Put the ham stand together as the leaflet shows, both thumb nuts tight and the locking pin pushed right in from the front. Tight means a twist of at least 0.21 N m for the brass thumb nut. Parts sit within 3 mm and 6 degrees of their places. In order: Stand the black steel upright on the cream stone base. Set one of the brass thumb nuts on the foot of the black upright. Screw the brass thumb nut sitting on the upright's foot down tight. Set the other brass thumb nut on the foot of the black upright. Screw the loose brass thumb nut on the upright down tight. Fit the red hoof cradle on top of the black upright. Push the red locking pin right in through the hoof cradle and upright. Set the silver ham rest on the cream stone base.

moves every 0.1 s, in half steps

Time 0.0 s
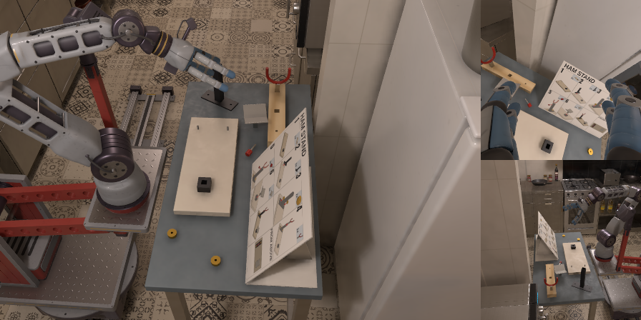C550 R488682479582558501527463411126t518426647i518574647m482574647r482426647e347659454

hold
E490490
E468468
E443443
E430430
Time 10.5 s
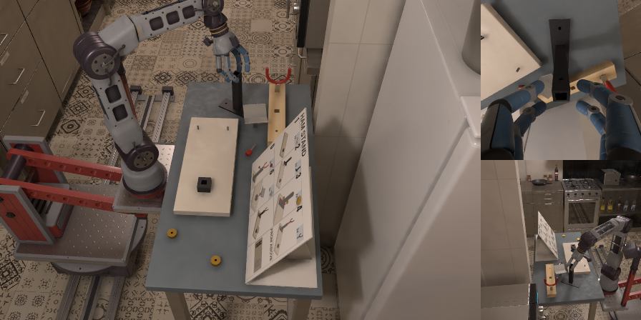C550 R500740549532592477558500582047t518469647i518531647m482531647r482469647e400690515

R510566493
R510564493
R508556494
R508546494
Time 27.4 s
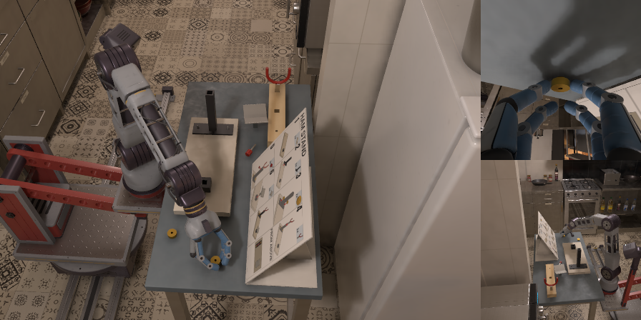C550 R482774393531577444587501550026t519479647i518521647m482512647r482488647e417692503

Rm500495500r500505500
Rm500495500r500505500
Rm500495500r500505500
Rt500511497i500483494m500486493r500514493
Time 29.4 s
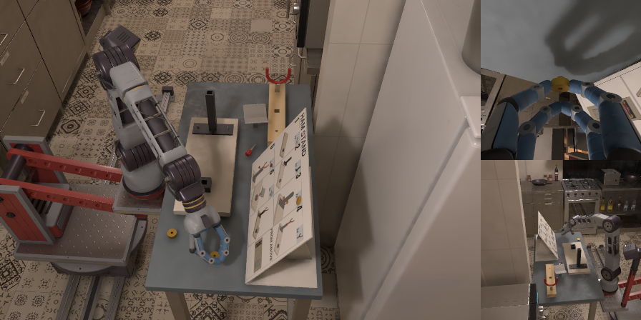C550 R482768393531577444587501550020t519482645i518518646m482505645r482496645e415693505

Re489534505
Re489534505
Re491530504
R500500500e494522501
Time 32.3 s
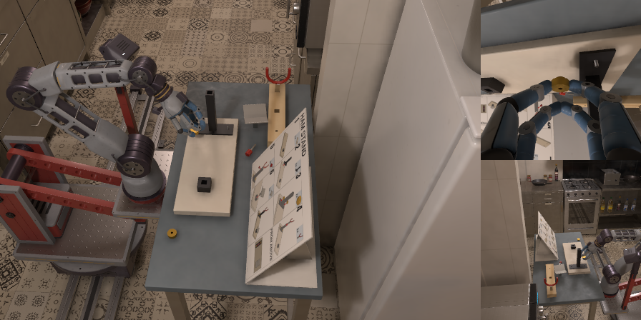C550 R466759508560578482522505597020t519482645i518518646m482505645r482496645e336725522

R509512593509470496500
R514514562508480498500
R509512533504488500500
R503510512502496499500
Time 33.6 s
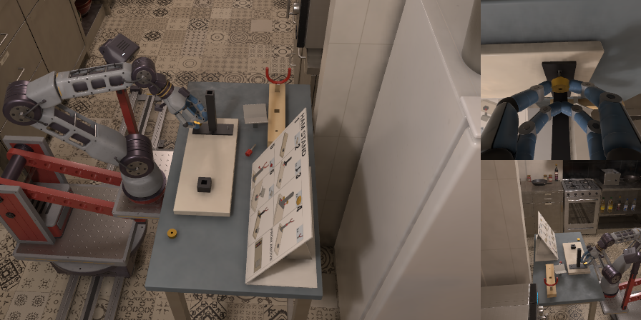C550 R467763520563577493510500599020t518482645i518518646m482505645r482496645e336726506

hold
R499502498
R499502498501500502500
R499504498
R500506500503500501500
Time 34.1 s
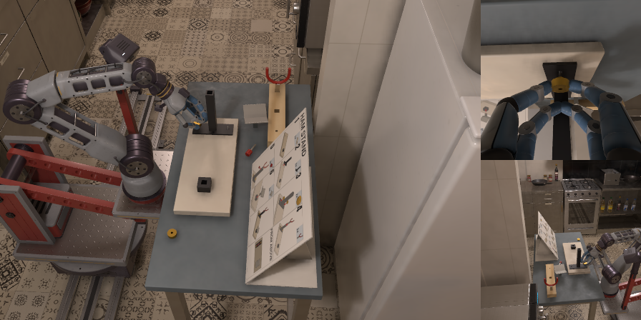C550 R467763519563578494510500599020t518482645i518518646m482505645r482496645e336726507

R500508500503500501500
R500510500
R500508500
R500508500
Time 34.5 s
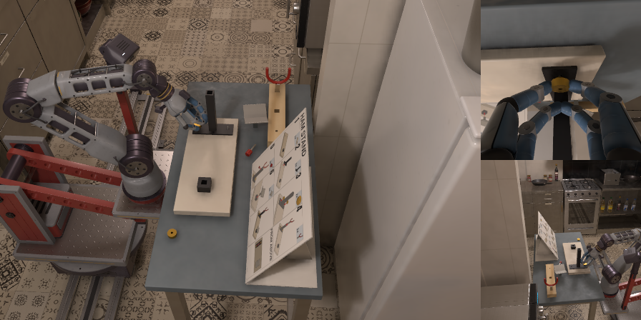C550 R467765519562578494510499599020t518482645i518518646m482505645r482496645e335726509

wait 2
Rt500521491i500469485m500472482r500528482
Rt500507497i500489496m500490495r500510495
Rt500499500i500500501m500500501r500500501
Ri500501500m500501500r500499500
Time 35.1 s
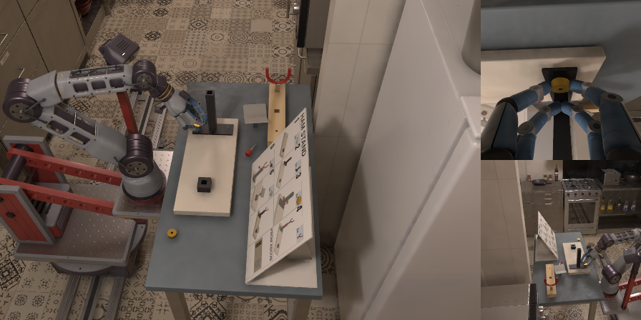C550 R467765519562578495510499599023t518480646i518520647m482507646r482494646e335726509

Rt500499500
Ri500500499m500500499r500500499
Rt500497500i500502499m500502499r500498499
Rt500492500i500506500m500508500r500492500
Rt500492500i500507500m500513500r500488500
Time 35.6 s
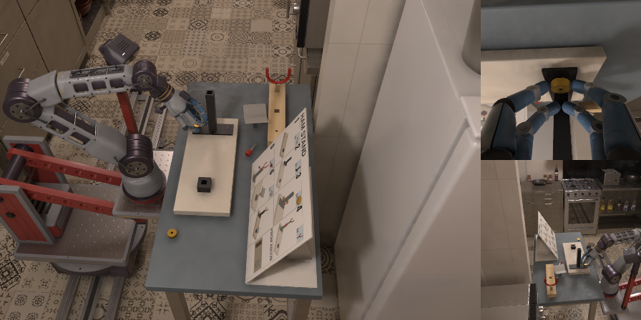C550 R467766519562578494510499599033t518475646i518524646m482511645r482489645e335726509

Rt501495501i500505501m500515501r500485501
R498500501t501499501i500501501
R491500500t500502501i500498501r500493501
R487500500i500497500
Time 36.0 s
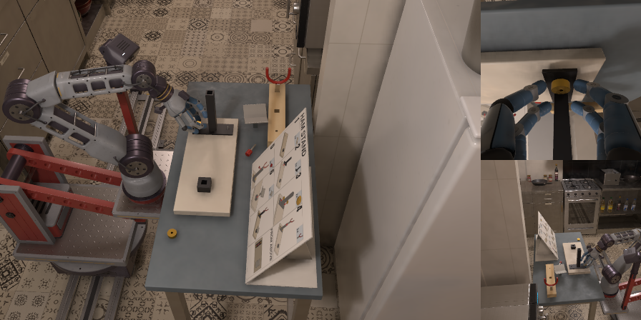C550 R466766519562578494510499599037t518473647i518526647m482524646r482477646e335726508

R489500501t500503500
hold
Rt500502500
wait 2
Rm500514501r500487501
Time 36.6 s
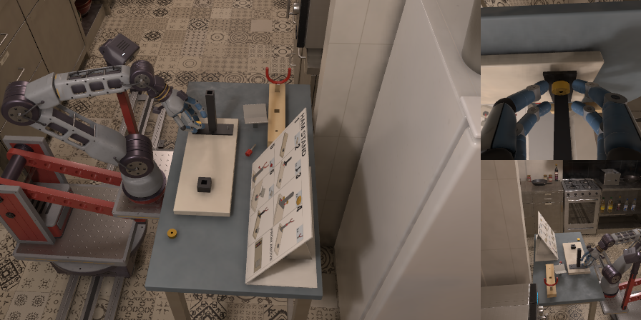C550 R465766520562578494510499599033t518476647i518525647m482524646r482476647e334727507

Rm500516502r500483502
Rm500517502r500483502
Rm500517500r500483500
Rm500516500r500483500
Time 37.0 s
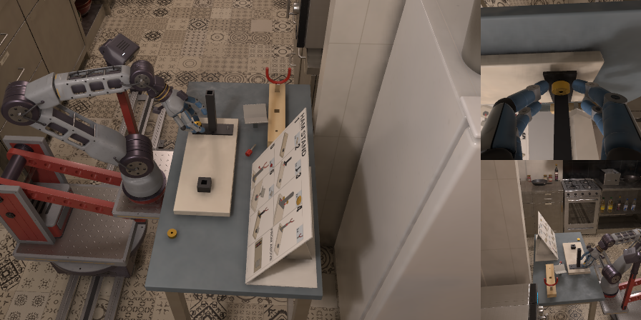C550 R465766520562578494510499599033t518476647i518525647m482542648r482458649e334727507

Rm500513500r500486499
Rm500509500r500490500
Rm500508500r500492500
Rm500507500r500493500
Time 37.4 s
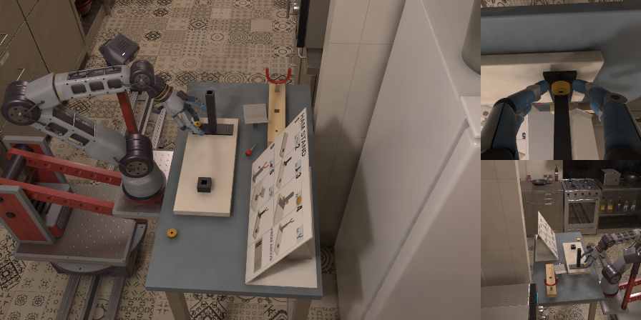C550 R465766520562578494510499599033t518476647i518525647m482556648r482443648e334727507

Rm500506500r500494500
Rm500506500r500494500
Rm500506500r500494500
Rm500506499r500494499
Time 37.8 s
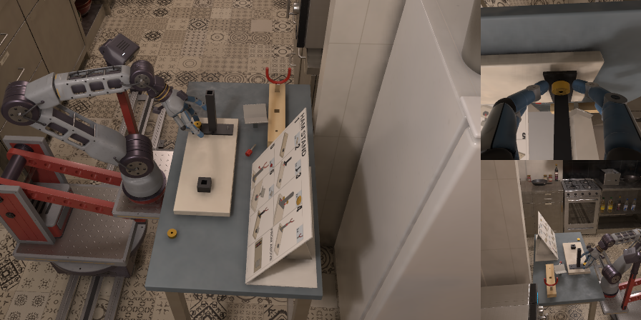C550 R465766520562578494510499599033t518476647i518525647m482564648r482435648e334727507

R494498492496502500500m500506499r500493499
R485494478492506502500m500506499r500493498
R497494470489508501500m500505499
R534496475492506502500m500504499
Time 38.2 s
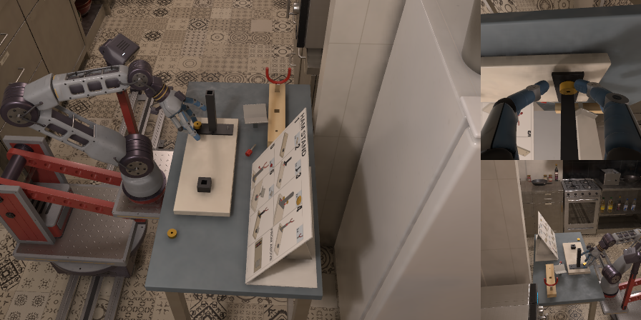C550 R464765517562578490512502599036t518476647i518528647m482571647r482428647e333728507

R552500502502498499500i500494499
R537502540515488499500
R492500557521484497500
R455500546514488498500
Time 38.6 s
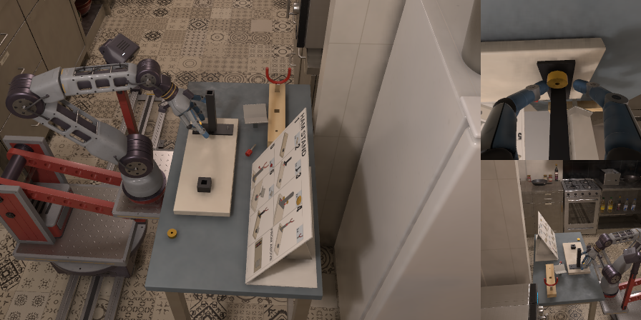C550 R469765522562578498508496600035t518474647i518525647m482573647r482426646e337724510

R445500506502500499500
R466502461486512502500
R507500441479518503500
R546500453486512502500
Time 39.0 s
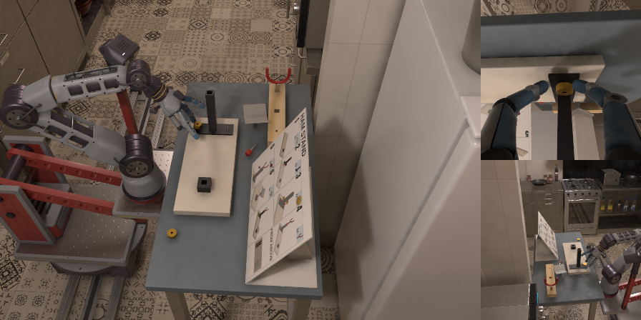C550 R463765518562578493511501599034t518475647i518525647m482573647r482426646e333729506

R556500496500500500500
R537502540514488498500
R493502559521484497500
R453500545514488498500
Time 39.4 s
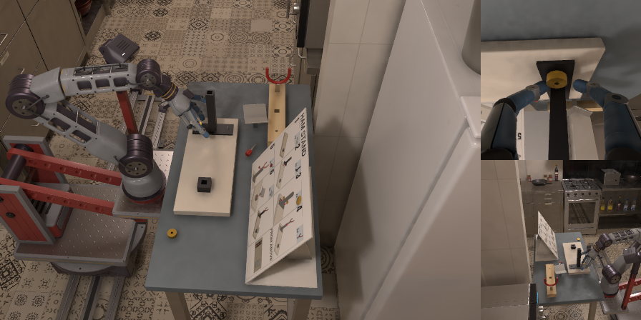C550 R470765522562578498508496600036t518474647i518525647m482573647r482426646e337724510

R446500504500500500500
R466502461486512502500
R508502443481518502500
R545500454486512502500
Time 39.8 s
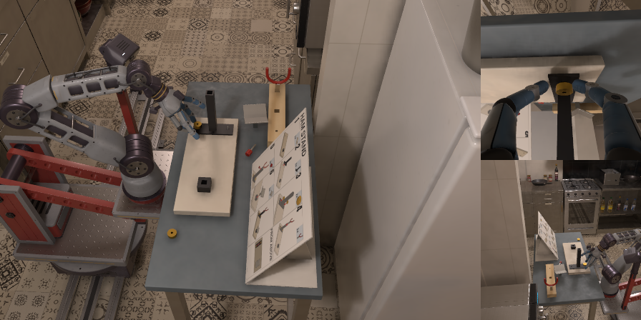C550 R463765517562578491512502599034t518475647i518525647m482573647r482426646e333729507

R553500495500500500500
R536502538514488498500
R494500558521484497500
R455498546514488498500
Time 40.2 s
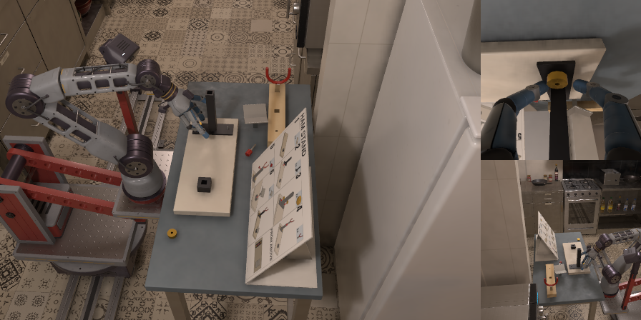C550 R470765522562578498508496600035t518474647i518525647m482573647r482426646e337724510

R445498506500500500500
R463502460485514501500
R507502441479518503500
R546500453486512502500
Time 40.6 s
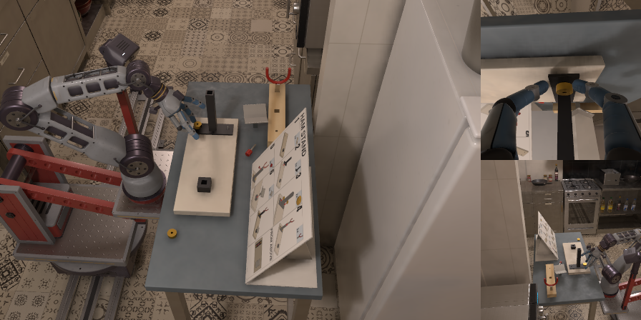C550 R463765517562578490512502599034t518475647i518525647m482573647r482426646e333729506

R555500494501500502500
R536502538514488498500
R494500558521484497500
R454500547514488498500
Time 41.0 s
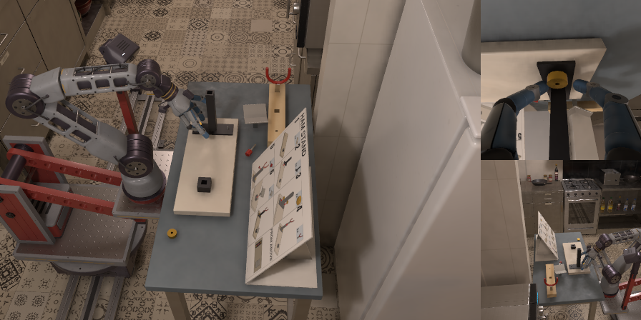C550 R470765522562578498508496600035t518474647i518525647m482573647r482426646e337724510

R445500506500500500500
R463500460485512501500
R509500440481518502500
R546500453486512502500
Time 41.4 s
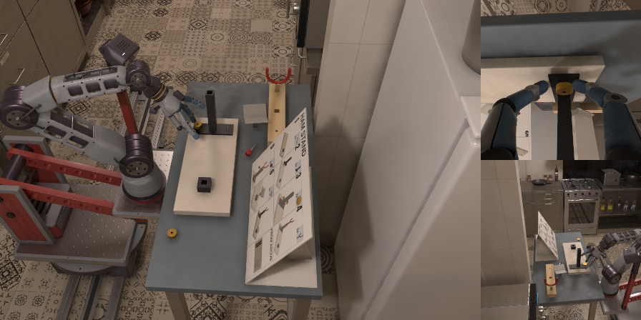C550 R463765518562578493511501599034t518475647i518525647m482573647r482426646e332729507

R556502496498500501500
R536502538514488498500
R492500557521484497500
R454498547514488498500
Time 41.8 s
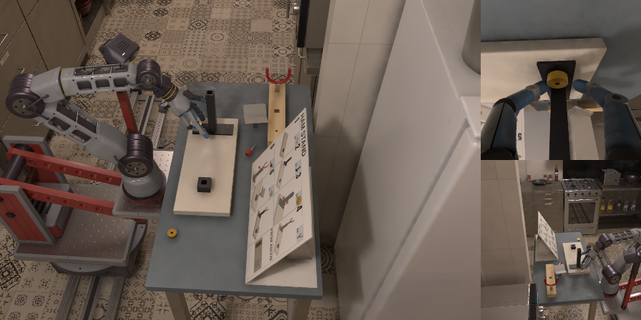C550 R470765521562578498508496600035t518474647i518525647m482573647r482426646e337724510

R445500506500500500500
R466502461486514502500
R507502441481518502500
R545500454486512502500
